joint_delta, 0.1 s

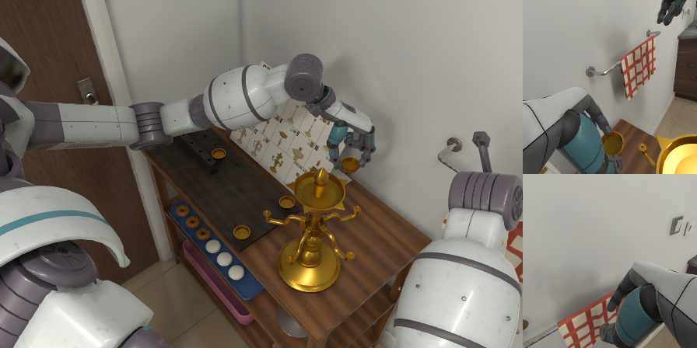R joints 56 68 -27 104 48 -69 86, 766 -504 442, 45 37 -81, 64 -76 0, 11, tips 21 36 153, 23 81 155, 8 54 92. L joints 66 9 -44 89 46 -79 24, 745 -164 308, -14 -22 -96, -84 55 -1, 24, tips 21 -27 153, 23 -86 155, 9 -55 79. Torso joints 538. Base. Camera 61 -608 1117, 44 51 -74, 76 -65 0

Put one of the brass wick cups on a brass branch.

R500500500501500500500499t500500500i500500500m500500499 L508474489458555515411485t503485497i502515497m500499499
